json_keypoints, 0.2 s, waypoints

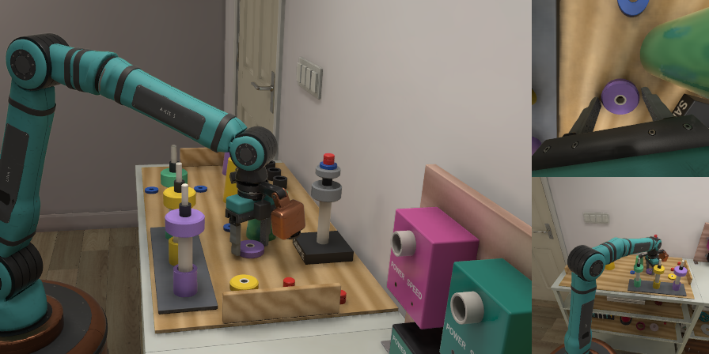R 760 -12 849, 0 0 -100, 50 87 0, 72. Base. Camera 1163 -1150 1436, -29 90 -33, 95 32 4
{"arm": {"points": [760.0, -11.9, 969.3, 736.8, -52.0, 849.4, 782.4, 28.0, 849.2]}, "base": [0.0, 0.0, 0.000]}

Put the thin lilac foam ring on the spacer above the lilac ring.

{"arm": {"points": [759.8, -12.0, 964.5, 737.4, -50.8, 844.6, 781.5, 26.6, 844.5]}, "base": [-0.1, 0.2, 0.000]}
